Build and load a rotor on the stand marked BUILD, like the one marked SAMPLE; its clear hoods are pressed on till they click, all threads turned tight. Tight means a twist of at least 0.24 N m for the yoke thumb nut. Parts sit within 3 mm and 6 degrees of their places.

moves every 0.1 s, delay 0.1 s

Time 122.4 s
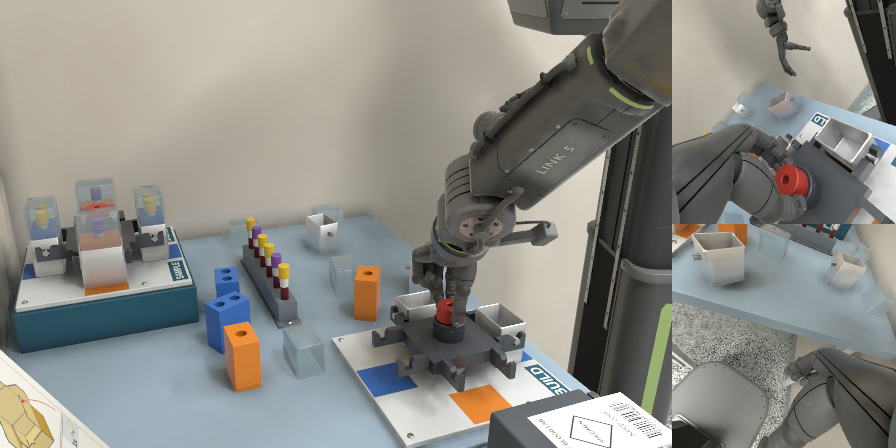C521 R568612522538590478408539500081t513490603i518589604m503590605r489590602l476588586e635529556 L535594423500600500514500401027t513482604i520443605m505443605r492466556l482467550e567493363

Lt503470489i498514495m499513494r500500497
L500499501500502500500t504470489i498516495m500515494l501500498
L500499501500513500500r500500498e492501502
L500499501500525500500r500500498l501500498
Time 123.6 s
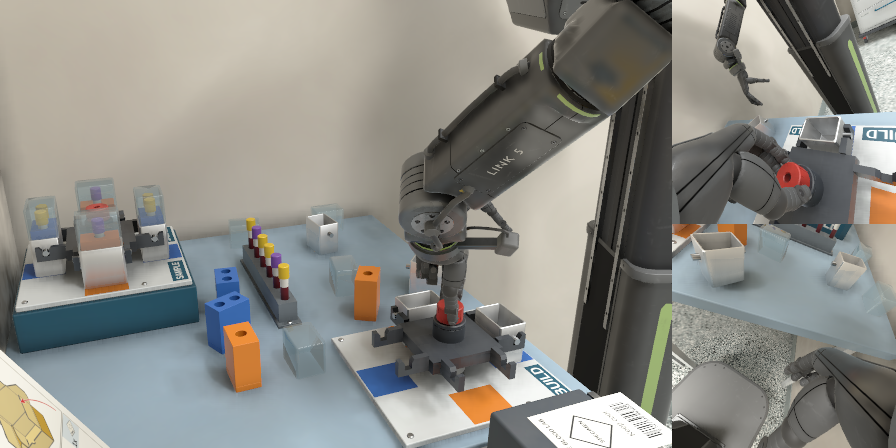C521 R568612522538590478408539500081t513490603i518589604m503590605r489590602l476588586e635529556 L535593423500600500469500405022t521479604i518443605m504445605r492466548l482466543e561496365

L503499500500509499500
L503499500500522500500t488471488r500499499
L502499500499527500500
L501499500499521500500
Lt487471488i500515495m501513494r500499499
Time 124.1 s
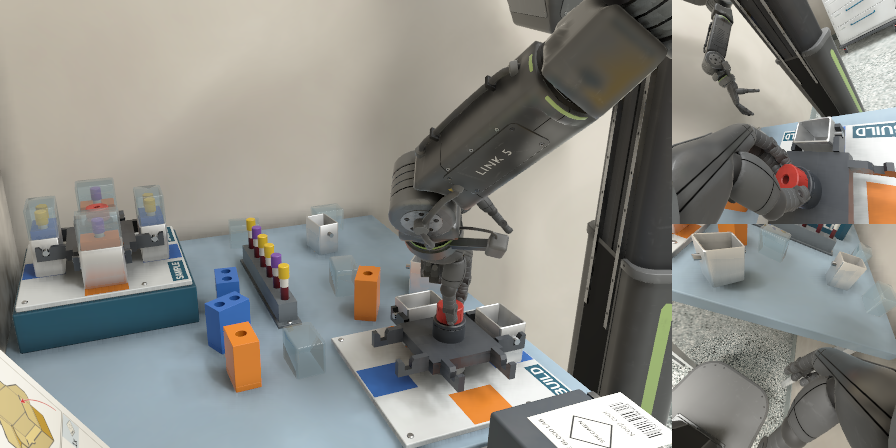C521 R568612522538590478408539500081t513490603i518589604m503590605r489590602l476588586e635529556 L536593422500600500450500413021t520479604i519444605m503445605r492465547l482465543e558498367

hold
L500499501t485472487m502514493
hold
Lt491478492i498510497m501512495
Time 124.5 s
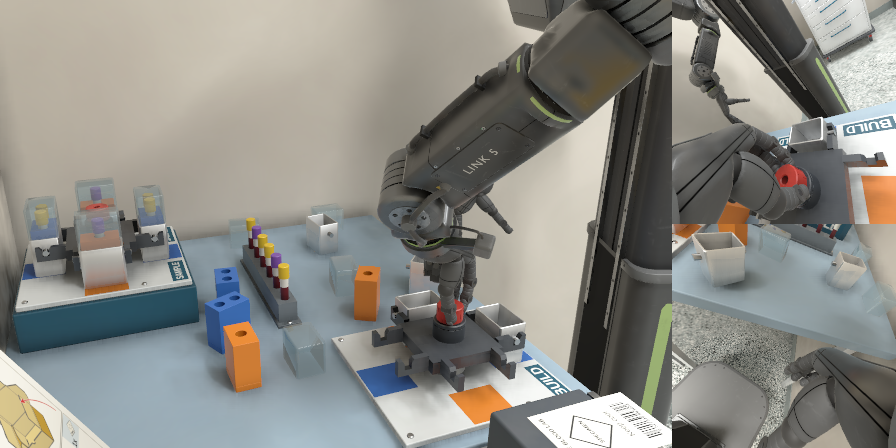C521 R568612522538590478408539500081t513490603i518589604m503590605r489590602l476588586e635529556 L536593422500600500446500416021t521478604i520445605m504444605r492464547l482465543e557498367

L500498501t495493498i499503499m500504498
Lt500501500i500499500m499500500
L500497501i500499500m500499500
L500495502t499502500i500498500m500498500
L500486505500500500500t498502500i500498500m500498500
L501477511500499500500t497505500i500495500m500494500r500501501l500500501
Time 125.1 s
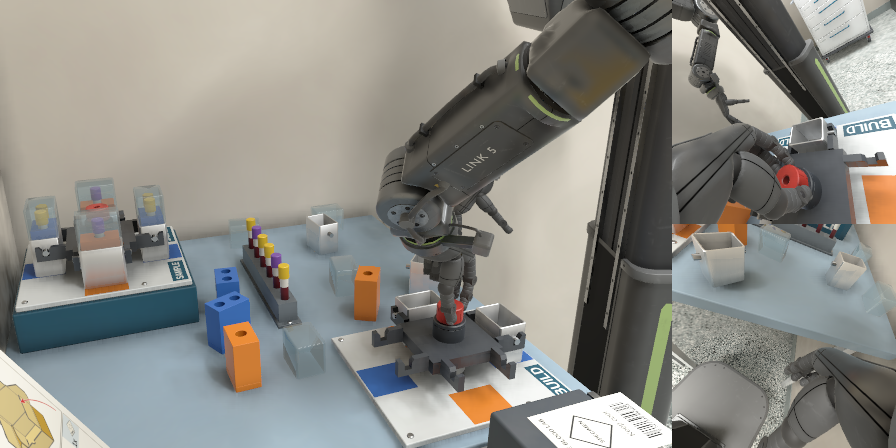C521 R568612522538590478408539500081t513490603i518589604m503590605r489590602l476588586e635529556 L536592422500600500445500416026t521481604i520442605m503442605r492464547l482465543e557498367

L501478529500497500500t494511500i500489500m501489500l501502502
L502485548500495500500t493515500i500486500m501486500r500501505l500501503e485506507
L503495563500494500500t495510500m502490500r500501504l500501503e474517515
L503501570500493500500l500501505e468524521
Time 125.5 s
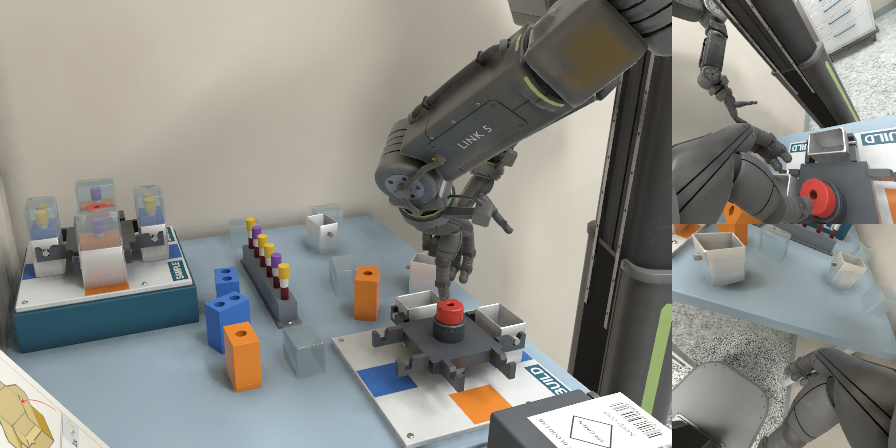C521 R568612522538590478408539500081t513490603i518589604m503590605r489590602l476588586e635529556 L536586432500600499448499414051t515493604i520430605m504430605r492466550l482466545e554499368

L504505572501493500500t498500500r500501504e466529527
L503506572501493500500t499500500r500500504
L504508571501493500500
L504509569501493500500l500500501
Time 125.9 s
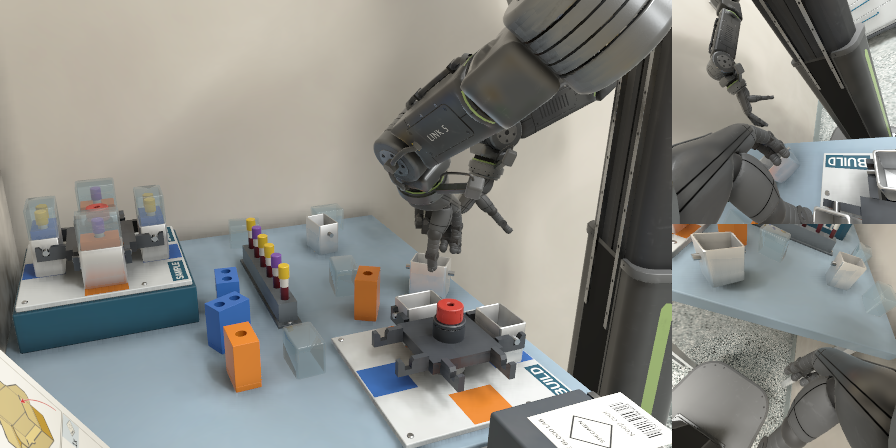C521 R568612522538590478408539500081t513490603i518589604m503590605r489590602l476588586e635529556 L536588456500600499455499411056t513495604i520427605m505427605r492466554l482468549e543509378

L504513558501493500500
L503515545
L502515528500496500500
L501513515
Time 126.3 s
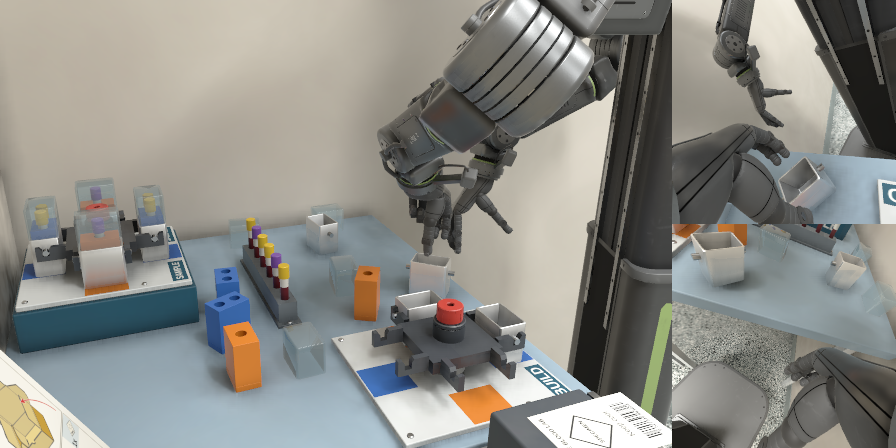C521 R568612522538590478408539500081t513490603i518589604m503590605r489590602l476588586e635529556 L537592474501600500461500408056t513495604i520427605m505427605r492466555l482468550e537518389

L501508506
hold
hold
hold
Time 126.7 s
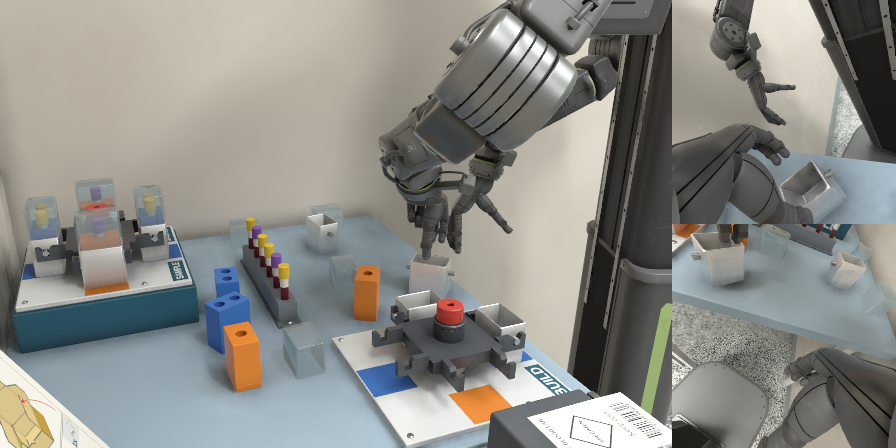C521 R568612522538590478408539500081t513490603i518589604m503590605r489590602l476588586e635529556 L538595477501600500463500407056t513495604i520427605m505427605r492466555l482468550e537520390

hold
hold
hold
L501500499
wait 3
L500506501501500501500t500499500i499501500
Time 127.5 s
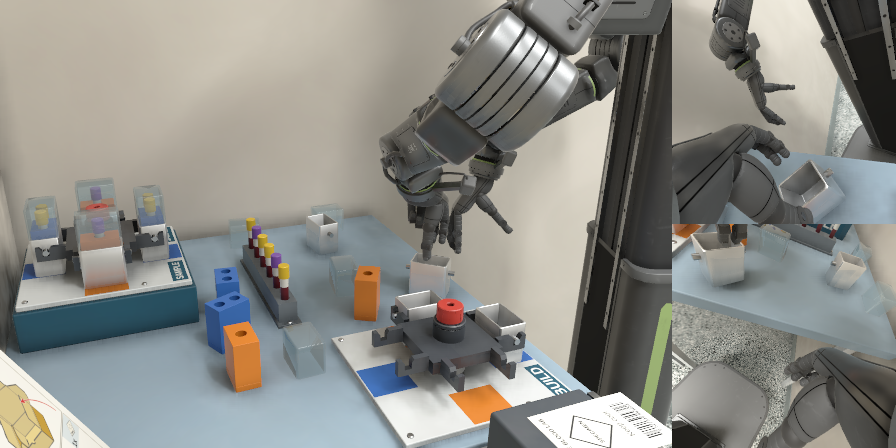C521 R568612522538590478408539500081t513490603i518589604m503590605r489590602l476588586e635529556 L538595476501600500463500407056t513495604i520427605m505427605r492466555l482468550e537520390

L500512501t500493500i499504500m500503500
L501516501t500498500i500502500m500502500
L501516501m500501500
L500513500
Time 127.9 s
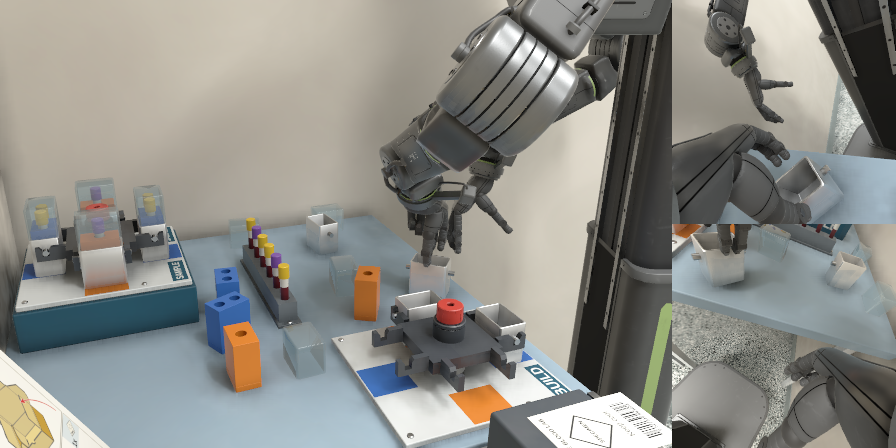C521 R568612522538590478408539500081t513490603i518589604m503590605r489590602l476588586e635529556 L538600477500600500463500407051t513492604i520429605m505429605r492466555l482468550e538522391

L500509500
hold
L501502501
hold
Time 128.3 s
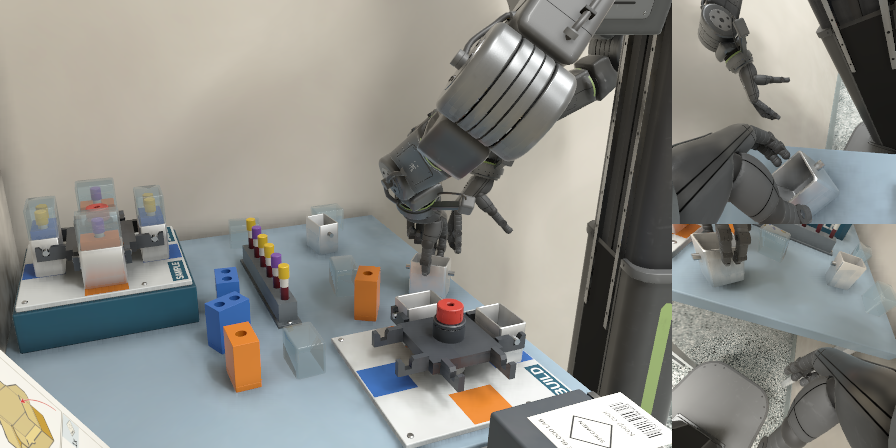C521 R568612522538590478408539500081t513490603i518589604m503590605r489590602l476588586e635529556 L538602477500600500463500407052t513493604i520429605m505428605r492466555l482468550e538523392

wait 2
Lt500497500i500503500m500503500
Lt500495500i500505500m500505500
Lt500495500i500505500m500505500
Lt500495500i500505500m500505500
Lt500496500i500505500m500505500
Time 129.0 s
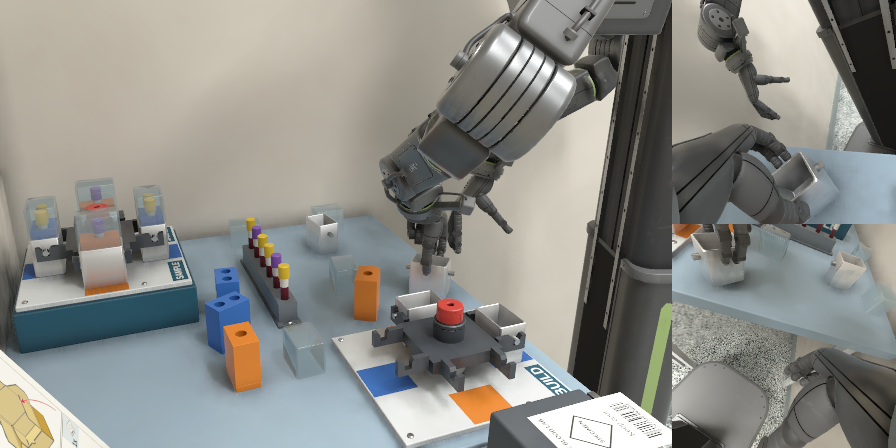C521 R568612522538590478408539500081t513490603i518589604m503590605r489590602l476588586e635529556 L538602477500600500463500407043t513489604i520434605m505433605r492466555l482468550e538523392

Lt500496500i500505500m500505500
Lt500501500i500502500m500505500
Lt500495500m500502500
Lt501485498i499506499m500505498r500500498l501499498
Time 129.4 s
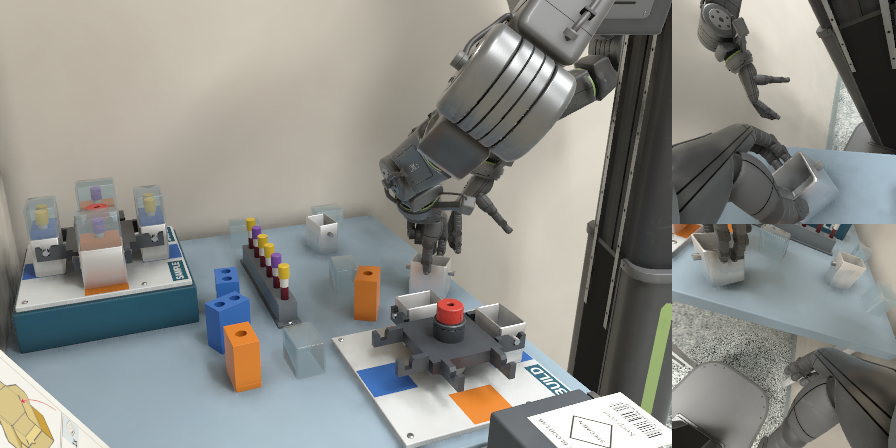C521 R568612522538590478408539500081t513490603i518589604m503590605r489590602l476588586e635529556 L538602477500600500463500407038t513488605i520437605m505438606r492466555l482468550e538523392

Lt502475494i499511498m500509497
L501499500t502474493i499512497m500511496r500500497
L500492500500496500500t502474493i498514497m500514496l500500498
L500485499500491500500t501475493i498515497r500500498
L499478497500485500500r500500498l500500498
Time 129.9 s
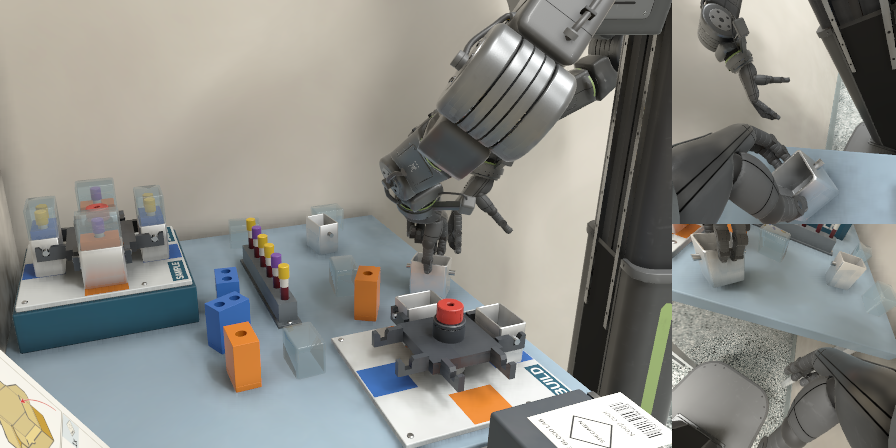C521 R568612522538590478408539500081t513490603i518589604m503590605r489590602l476588586e635529556 L538601477500600500465500406034t513485605i520438605m506438605r492466552l482467547e539523391

L499475494500480501500i499514497r500500498l500500498
L498475490500477500500
L497477486500475500500r500500498l500499498
L495479483500475500500
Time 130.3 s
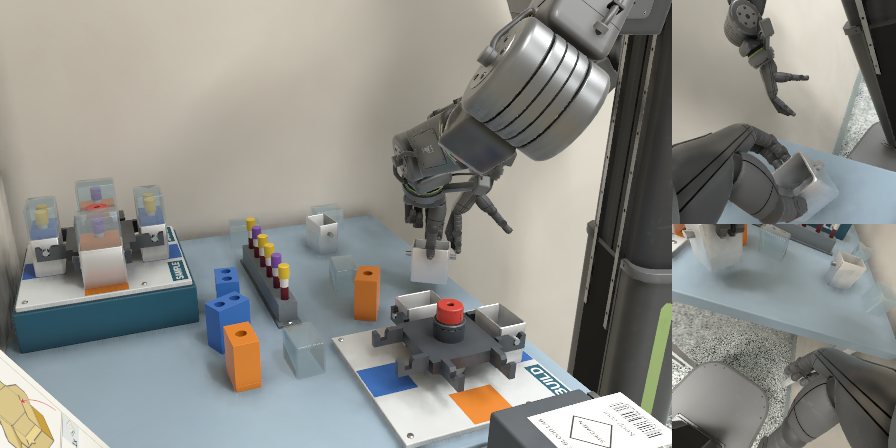C521 R568612522538590478408539500081t513490603i518589604m503590605r489590602l476588586e635529556 L537593474500600500486500401034t513485605i520438605m506438605r492466550l482467545e546521384

L494482481500475500500
L493484479500475500500t503474493r500499499l500499499
L493487477500475500500
L492489476500476501500
